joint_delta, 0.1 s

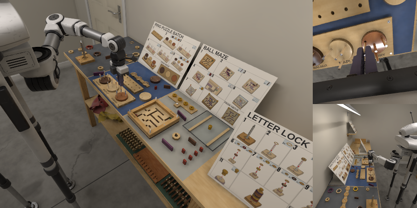R joints -64 105 83 133 74 85 111, 582 -29 93, 0 0 -100, 0 -100 0, 5. Torso joints 612. Base. Camera 181 -800 696, 49 57 -66, 78 -63 4

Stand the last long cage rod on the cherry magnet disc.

R500499503501503498500495 B500500500
